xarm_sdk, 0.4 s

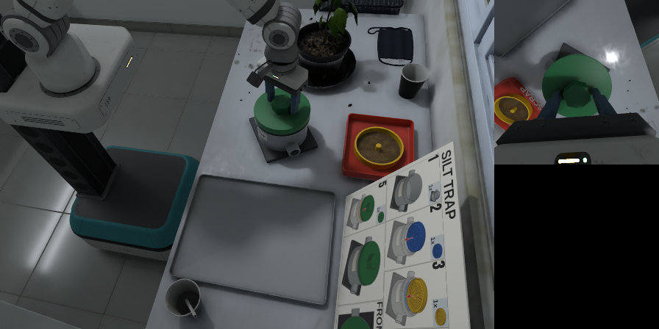R 642 1 128, 0 1 -100, -89 46 1, 61. Base. Camera 746 -618 819, -19 51 -84, 97 21 -9
arm.set_servo_cartesian([642.0, 0.7, 128.2, 179.6, 0.2, -117.5])
arm.set_gripper_position(473)
base.move(0.0, 0.0, 0.0)

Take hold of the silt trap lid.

arm.set_servo_cartesian([642.3, 1.3, 127.7, 179.6, 0.3, -106.1])
arm.set_gripper_position(164)
base.move(0.2, 0.0, 0.0)
